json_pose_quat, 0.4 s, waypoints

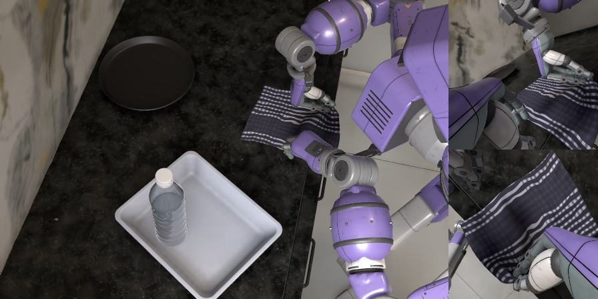R 88 -385 38, -69 44 -57, 49 -30 -82, 0, tips 14 36 126, 23 50 125, 4 50 126, -13 47 121. L 222 -288 53, -13 -26 -96, -23 95 -23, 28, tips 15 -25 124, 21 -68 125, 4 -68 125, -13 -69 122. Camera 793 238 1259, -29 -45 -85, -85 52 2
{"right": {"position": [0.088, -0.385, 0.038], "rotation": [0.406, -0.776, -0.430, 0.220], "gripper": 0.000, "thumb": [0.014, 0.036, 0.126], "index": [0.023, 0.050, 0.125], "middle": [0.004, 0.050, 0.126], "ring": [-0.013, 0.047, 0.121]}, "left": {"position": [0.222, -0.288, 0.053], "rotation": [0.081, 0.107, -0.983, 0.124], "gripper": 0.028, "thumb": [0.015, -0.025, 0.124], "index": [0.021, -0.068, 0.125], "middle": [0.004, -0.068, 0.125], "ring": [-0.013, -0.069, 0.122]}}

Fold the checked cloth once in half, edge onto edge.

{"right": {"position": [0.061, -0.363, 0.032], "rotation": [0.432, -0.771, -0.409, 0.227], "thumb": [0.016, 0.055, 0.120], "index": [0.021, 0.041, 0.122], "middle": [0.004, 0.046, 0.124]}, "left": {"position": [0.223, -0.288, 0.053], "middle": [0.004, -0.069, 0.125]}}
